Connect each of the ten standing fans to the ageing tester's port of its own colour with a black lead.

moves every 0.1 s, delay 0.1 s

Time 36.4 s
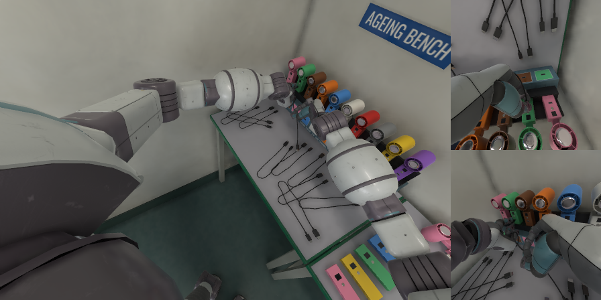C555 R578656410452571552573500568000t525547633i530562635m509556579e609623251 L583654447564508576492402517000t522454653i526432655m509444578e451596361

L499500499
L497500498
L495500497
L495499497
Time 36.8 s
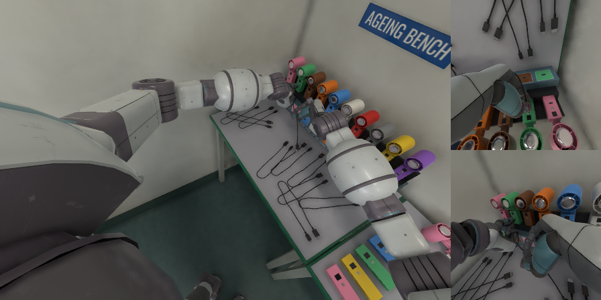C555 R578656410452571552573500568000t525547633i530562635m509556579e608623250 L582654446565508576492402517000t522454653i526432655m509444578e449596360

L496499498
L497500499
hold
hold
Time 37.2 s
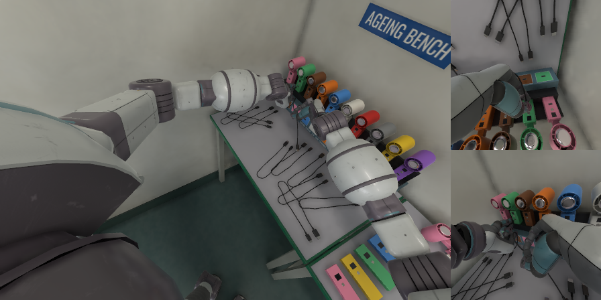C555 R578656410452571552573500568000t525547633i530562635m509556579e609623250 L581653446565508576491402517000t522454653i526432655m509444578e448596360

hold
L501499500499499501500
L502499500497498502500
L503499500497497502500
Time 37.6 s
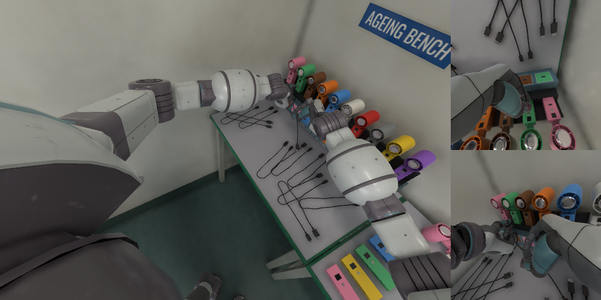C555 R578656410452571552573500568000t525547633i530562635m509556579e609624250 L581653446564509576492402518000t522454653i526432655m509444578e449596361

L504500501498497502500
L504501501
L503500502
L503500502
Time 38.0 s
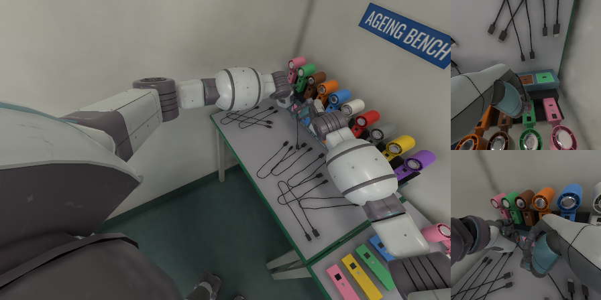C555 R578656410452571552573500568000t525547633i530562635m509556579e608624250 L582654446561512578494402520000t522454653i526432655m509444578e451595361

L503499502
L504499501503500502500
L504500501505500503500
L504500501498500499500
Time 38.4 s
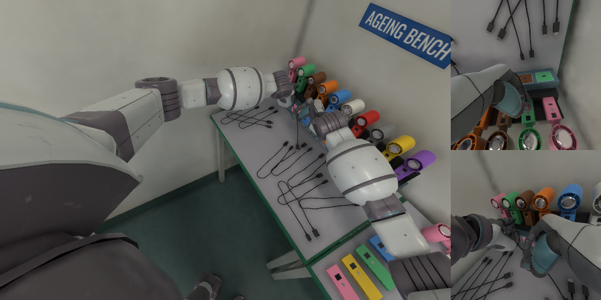C555 R578656410452571552573500568000t525547633i530562635m509556579e609624250 L583654447561511578495402518000t522454653i526432655m509444578e453596361

L504499503491500495500
L503499503497500498500
L503501502507500504500
L504502501506500503500
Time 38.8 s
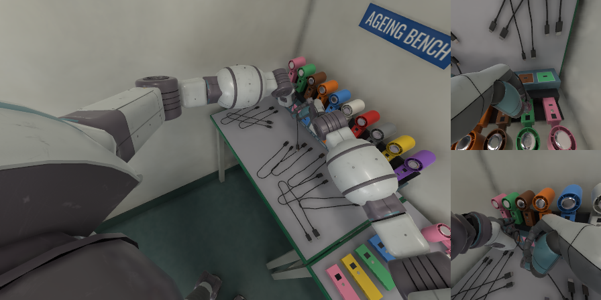C555 R578655410452571552573500568000t525547633i530562635m509556579e609624251 L583654447561513578493402521000t522454653i526432655m509444578e454595361

L504499502499500499500
L503499503496500498500
hold
hold
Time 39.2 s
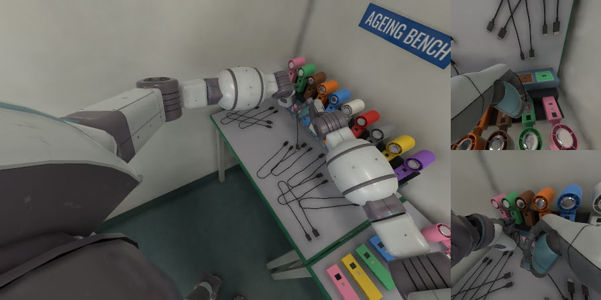C555 R578655410452571552573500568000t525547633i530562635m509556579e609623251 L583654447561512578494402520000t522453653i526432655m509444578e454595361

hold
hold
L502500501
L501500500
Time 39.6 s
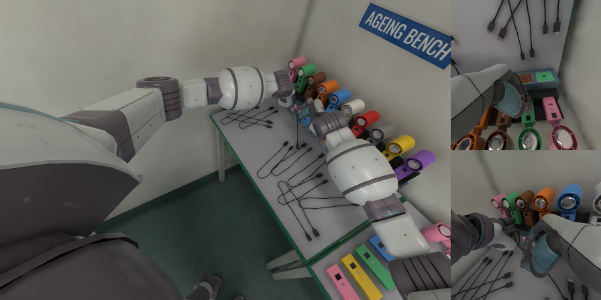C555 R578656410452571552573500568000t525547633i530562635m509556579e609624251 L583654447561513578494402521000t522454653i526432655m509444578e454595361

L498500499
L496500498
L495500498
L495500497
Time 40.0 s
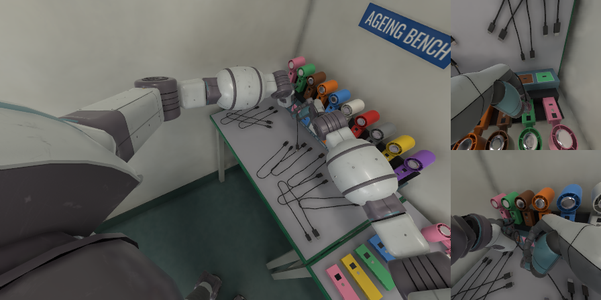C555 R578656410452571552573500568000t525547633i530562635m509556579e608624250 L582654446561513578494402521000t522454653i526432655m509444578e451595361

L496500498
L497500499
L498500500
hold
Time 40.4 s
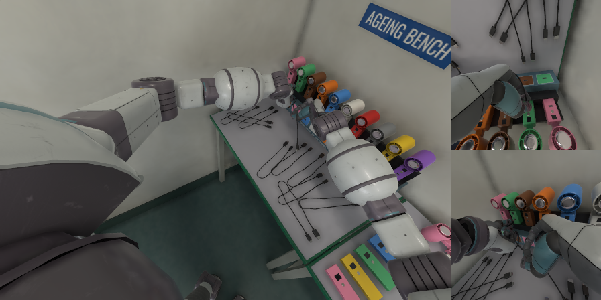C555 R578656410452571552573500568000t525547633i530562635m509556579e609624250 L581654445561513578494402521000t522454653i526432655m509444578e450595361

hold
hold
L501499501499502500500
L502499502499503500500
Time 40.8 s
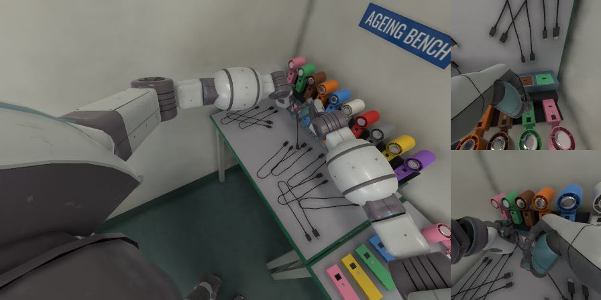C555 R578656410452571552573500568000t525547633i530562635m509556579e608624250 L580654445561513578494402521000t522454653i526432655m509444578e450595361

L502499502499503500500
L503500501499502500500
L503500501499502500500
L504500502
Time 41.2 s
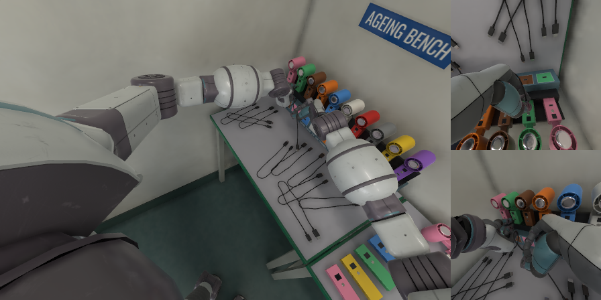C555 R578656410452571552573500568000t525547633i530562635m509556579e608624250 L582653446564514575494403522000t522454653i526432655m509444578e451593362

L503501502
L503500501
L503500502503500502500
L504500502505500503500
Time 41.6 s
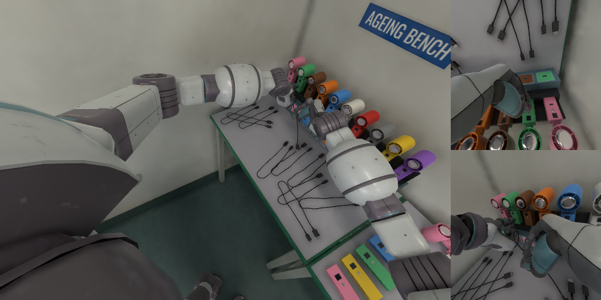C555 R578656410452571552573500568000t525547633i530562635m509556579e609624250 L583653447565514575495402521000t522453653i526432655m509444578e452593362

L505500502499500499500
L505499502491500495500
L504498502497500498500
L504500501507500503500
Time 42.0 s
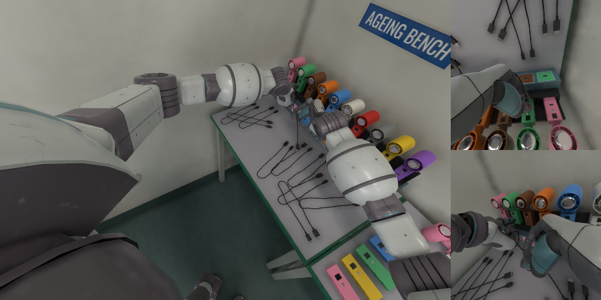C555 R578655410452571552573500568000t525547633i530562635m509556579e609623251 L583653447565515575493403525000t522453653i526432655m509444578e453593362

L505501500506500503500
L505499501499500499500
L504498502496500498500
hold
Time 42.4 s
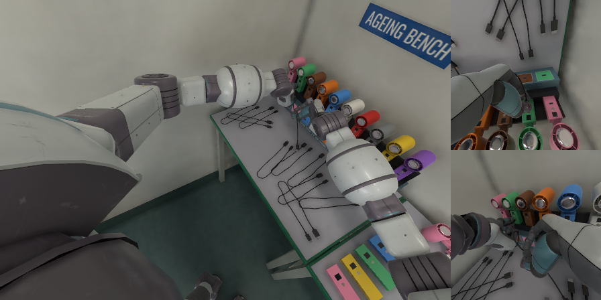C555 R578655410452571552573500568000t525547633i530562635m509556579e609623251 L583653447564514576495403522000t522453653i526432655m509444578e453593362

hold
hold
L505500501504500501500t501482493i502520492
L505500502505500502500t501479492i502523490
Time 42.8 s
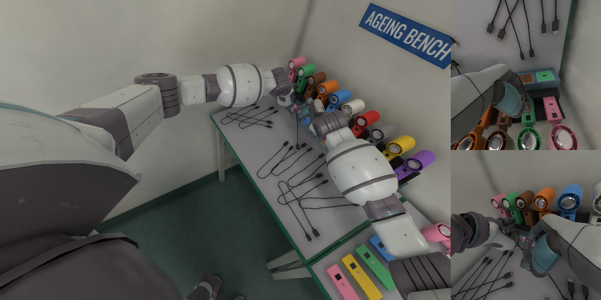C555 R578656410452571552573500568000t525547633i530562635m509556579e609624251 L583653447564513576495402521000t522453653i526432655m509444578e453593362

L506499501498500499500
L505498502491500496500
L503501502497500499500i491516493
L503503502507501504500
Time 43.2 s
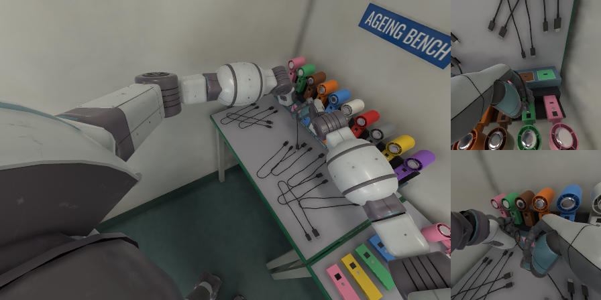C555 R578656410452571552573500568000t525547633i530562635m509556579e609624251 L584653448564515575493403525000t513444649i533441653m509444578e454592363

L503501501502501501500
L505496501494500496500i502516493
L505496502498500498500
L506500501507500503500
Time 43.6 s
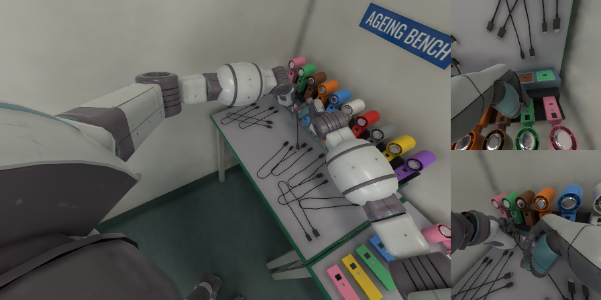C555 R578655410452571552573499568000t525547633i530562635m509556579e609624250 L584653448564515575493404526000t506446649i526441653m509444578e454592363

L505502501502500501500
L505499502493500497500
L505498503498500499500
L505500502507501503500
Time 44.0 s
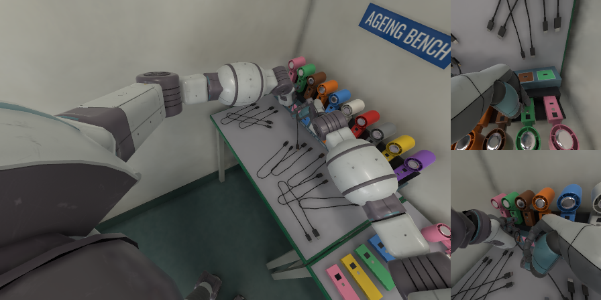C555 R578655410452571552573500568000t525547633i530562635m509556579e609623251 L585653448564515575494403525000t506447649i527445652m509444578e455592363

L505500501502501501500
L505498502493500496500
L505498503495500497500
L505500502502500500500
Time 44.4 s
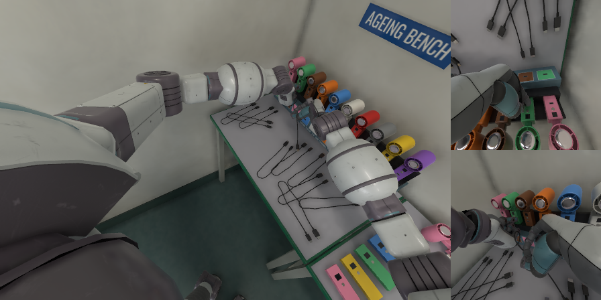C555 R578655410452571552573500568000t525547633i530562635m509556579e609623251 L585653448564516575493404526000t506447649i527445651m509444578e455591363

L505500501504500502500
hold
hold
hold
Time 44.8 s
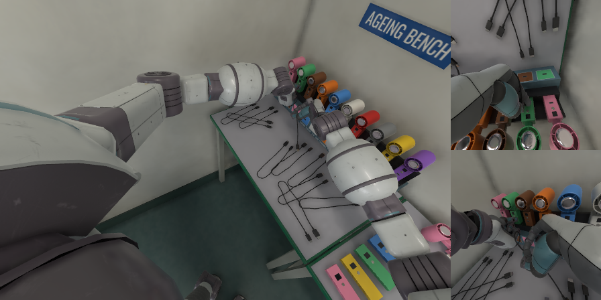C555 R578655410452571552573500568000t525547633i530562635m509556579e609623251 L585653448564514575495403523000t506447649i527445651m509444578e455592363

L501499501502501499500t517486497i502509495
L497499499504501499500t516487497i501508496
L492500498505501499500t516489498i500507496
L490500496504502499500t515491499i499507497
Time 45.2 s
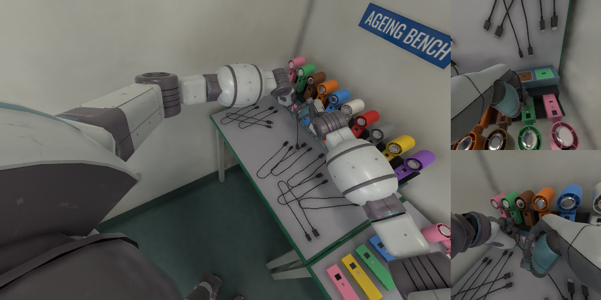C556 R578656410452571552573500568000t525547633i530562635m509556579e608623250 L583653447565511575494402519000t506446649i527444651m509444578e452593362

L489499496504502498500
L488498496505501498500
L488500494
L486498494
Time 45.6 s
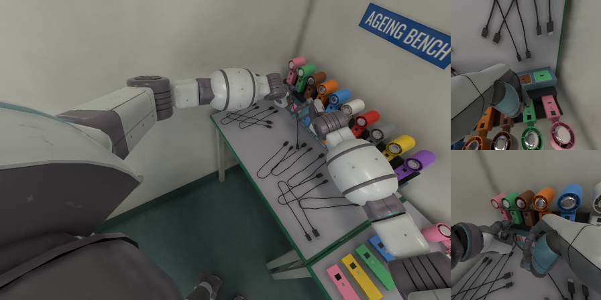C555 R578656410452571552573500568000t525547633i530562635m509556579e609624250 L579653445566505575492401514000t506446649i527444652m509444578e445595361

L479497490
L472497484499499499500
L465494480494494495500
R499499499 L465491477489487490500i501507497
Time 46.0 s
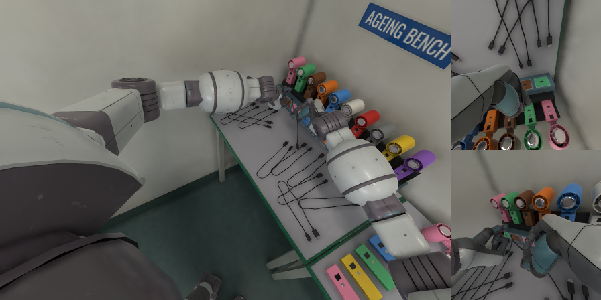C556 R578656410452571552573500568000t525547633i530562635m509556579e608623250 L570651441565505576491401515000t506446649i527444652m509444578e437595360

R500499496 L471492478484480486500
R500499492 L479494480481476483500e484524482
R501498487 L485494482479474481500
R499495482 L486494483479473481500
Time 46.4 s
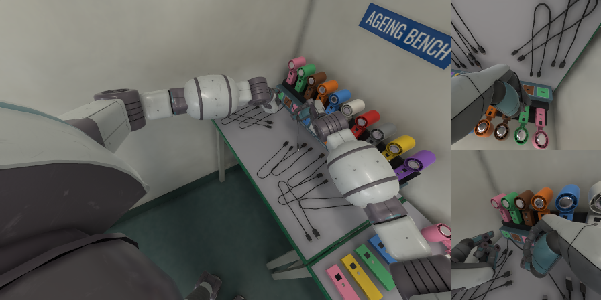C555 R578655408452571552573500568000t525547633i530562635m509556579e609624249 L558649433544514589465411531000t506446649i527444652m509444578e425600354

R497493476500499500500 L486493485479473481500
R496491471e514501476 L486495486479473482500
R495490468500498501500e515500474 L487497486479473482500
R493487468e513500475 L489498486479474482500
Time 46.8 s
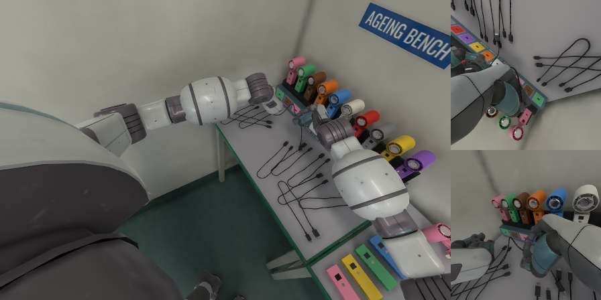C555 R576652396451571552572499569000t525547633i530562635m509556579e614626238 L550647426511537592429439533000t506446649i527444652m509444578e424611346

R491485470 L489499487479474482500
R488483472499498500500 L488501488480473482500
R485481476 L489503487480473482500
R483477480500498500500 L490504487479474482500
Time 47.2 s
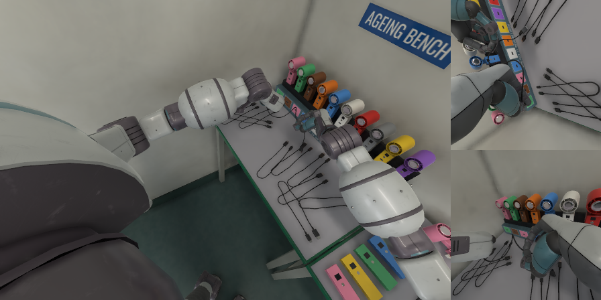C555 R572645384450571550571500570000t525547633i530562635m509556579e617626230 L544649420492562578407468516000t506446649i527444652m509444578e424619340

R481476485500498500500 L490505487479474482500
R479475490e504496504 L489507487479474482500
R477473496500498500500e501495511 L489507488480473482500
R477474500e498496515 L488509489480473482500
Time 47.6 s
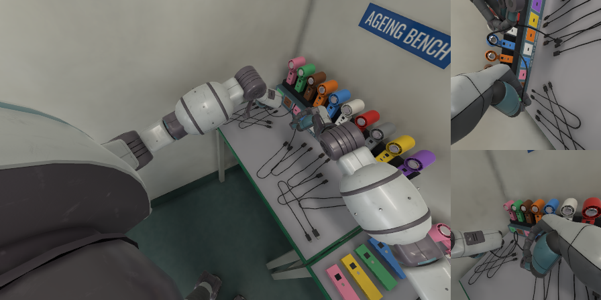C555 R564635379450571550570499572000t525547633i530562635m509556579e618625230 L540652413487585551401494485000t506446649i527444652m509444578e426628331

R476474505499498500500 L489509488479474482500
R476475507 L488511487479474482500
R476475510 L489512487479474482500e507525466
R477476512500499500500 L489513486480474482500
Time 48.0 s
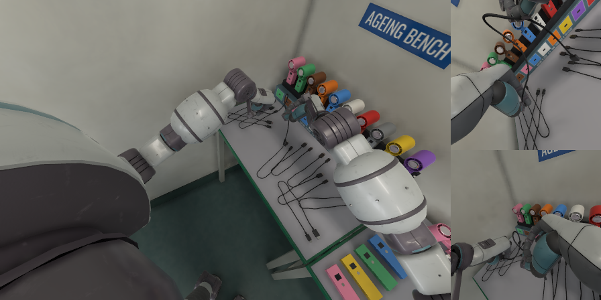C555 R554624382449571548569500573000t525547633i530562635m509556579e615624239 L535657407498598520414508449000t506446649i527444652m509444578e428637319

R477476514 L488514486480474482500
R478478515500498500500e491493528 L488514487480474483500
R478478516e491491528 L489515487481476484500
R480480517e490491527 L490513488483478486500
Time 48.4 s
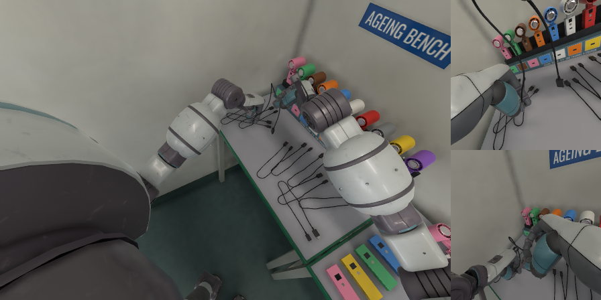C555 R546616387448571547567500574000t525547633i530562635m509556579e612623247 L532662401517598497437509423000t506446649i527444652m509444578e430644307

R483482515 L492511490486482488500
R486487511 L494509492489487491500
R492492507 L497505496494493495500
L499501499
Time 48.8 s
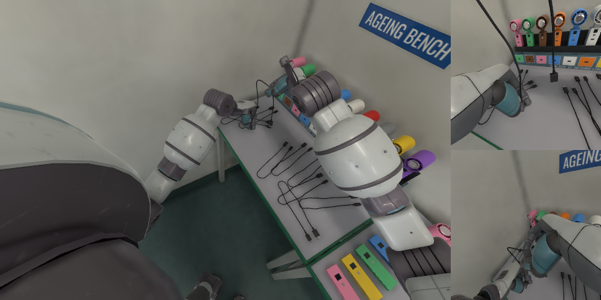C555 R539609392448571547567500574000t525547634i530562635m509556579e607619258 L530666396536592485458501409000t506446649i527444652m509444578e435651294

hold
hold
L500500500501500501500
Lt516492499i501505498m500500501
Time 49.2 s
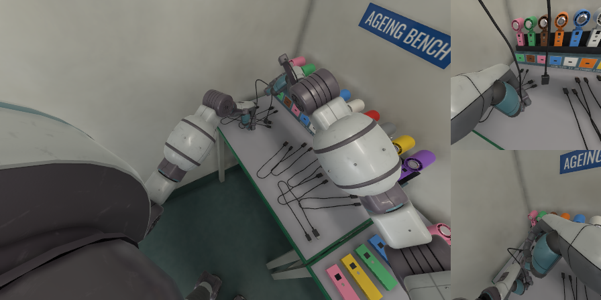C555 R539609393448571547567500574000t525547634i530562635m509556579e607619258 L530666396535592485458501409000t506446649i527444652m509444578e434651294

L500500500500500500500t514501502i499495501m500501506
Lt511513503i497482503m500501511
Lt511517504i497477503m500499510
Lt513516503i496479501m500499508
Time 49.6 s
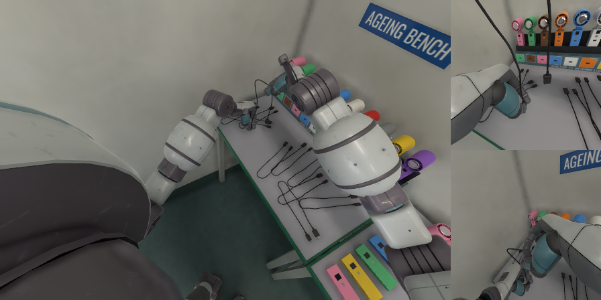C555 R539609393448571547567500574000t525547634i530562635m509556579e607619258 L530666396535592485458501409001t515458652i525428655m509445588e434651294

Lt507508501i497490500m500500505
Lt504502500i499498500
Lt501499500
L499499501
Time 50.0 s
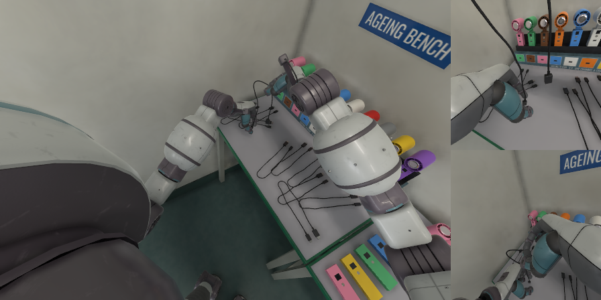C555 R539609393448571547567500574000t525547634i530562635m509556579e607619258 L530666396535592485458501409013t522465653i523418655m509445593e434651294

L497496502i500501500
L494493503
L491490504
L489489504
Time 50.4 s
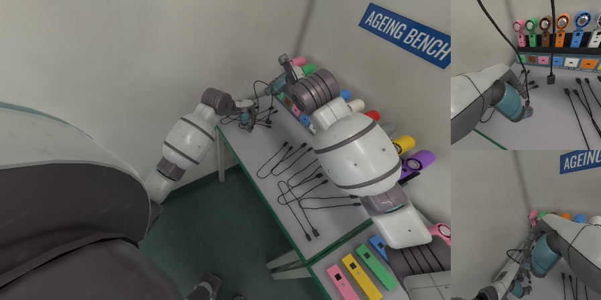C555 R539609393448571547567500574000t525547634i530562635m509556579e607619258 L527663397535592485458501409012t522464653i523419655m509445593e433650295

L490489504
L492492504
L494494503
L496496502
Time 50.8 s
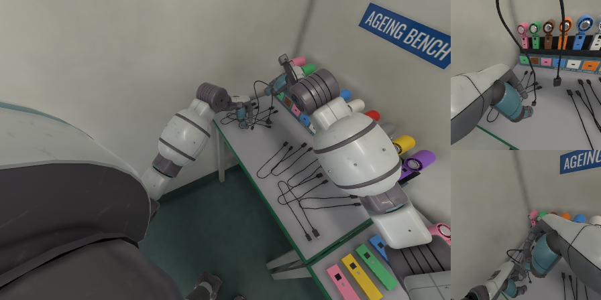C555 R539609393448571547567500574000t525547634i530562635m509556579e607619258 L524660399535592485458501409012t522464653i523419655m509445593e431649297

hold
hold
hold
hold
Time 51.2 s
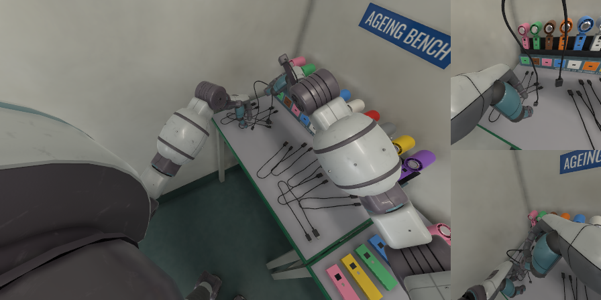C555 R539610393448571547567500574000t525547634i530562635m509556579e607619258 L523659399535592485458501409012t522464653i523419655m509445593e431649297

L499497500504501502500
L499495500509501503500
L504498497512502504500
L511505494511502503500
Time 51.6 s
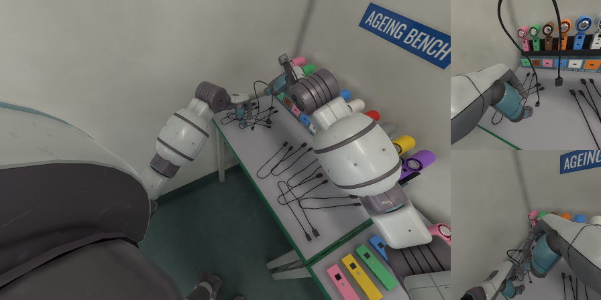C556 R539609393448571547567500574000t525547634i530562635m509556579e607619258 L524658399532595494457509410012t522464653i523419655m509445593e429649295

L515513493507501502500
L515517493
L511516495
L507512496
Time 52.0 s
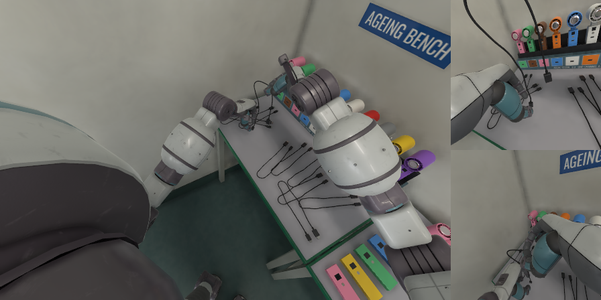C555 R539610393448571547567500574000t525547634i530562635m509556579e607619258 L529664397530595500456514411012t522464653i523420655m509445593e431651291

L501507495
L497503494
L495501494
L495500494
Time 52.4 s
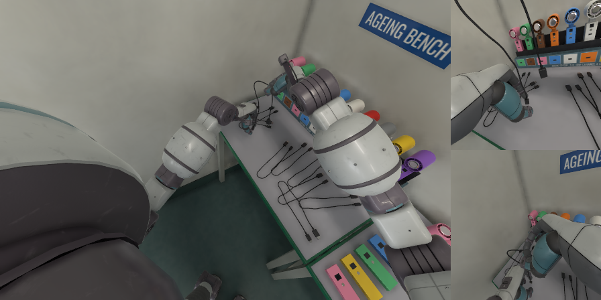C555 R539609393448571547567500574000t525547634i530562635m509556579e607619258 L529666395530595500456514411012t522464653i523420655m509445593e431652289

R500500500
L499500499
hold
hold
